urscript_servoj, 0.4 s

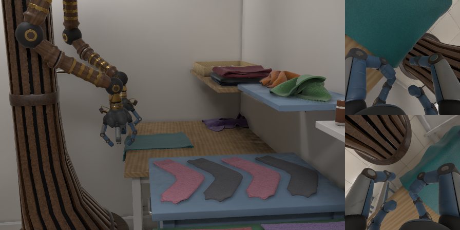R joints -3 -29 -7 90 5 -56 15, 255 -135 778, 7 15 -99, 98 -17 5, 62, tips 0 -39 177, 34 0 132, 0 42 179, -34 0 133. L joints -80 -27 28 85 26 -52 120, 305 97 777, 0 -24 -97, -20 -95 23, 62, tips 0 39 177, 34 0 132, 0 -42 179, -34 0 132. Torso joints 724. Camera 46 -1943 1282, 25 95 -20, 97 -26 -1
servoj([-0.0463, -0.5092, -0.1230, 1.5775, 0.0939, -0.9783, 0.2658]) # right
rq_move(175) # right
set_thumb([0.000, -0.039, 0.177]) # right
set_index([0.034, 0.000, 0.132]) # right
set_middle([0.000, 0.042, 0.179]) # right
set_ring([-0.034, 0.000, 0.133]) # right
servoj([-1.3995, -0.4706, 0.4832, 1.4786, 0.4457, -0.9016, 2.0945]) # left
rq_move(174) # left
set_thumb([0.000, 0.039, 0.177]) # left
set_index([0.034, 0.000, 0.132]) # left
set_middle([0.000, -0.042, 0.179]) # left
set_ring([-0.034, 0.000, 0.132]) # left
set_torso([0.724])

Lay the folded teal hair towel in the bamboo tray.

servoj([-0.0464, -0.4923, -0.1101, 1.6002, 0.0919, -1.0227, 0.2604]) # right
servoj([-1.4961, -0.4467, 0.5703, 1.4721, 0.4569, -0.9621, 1.9135]) # left
rq_move(175) # left
set_ring([-0.033, 0.000, 0.133]) # left
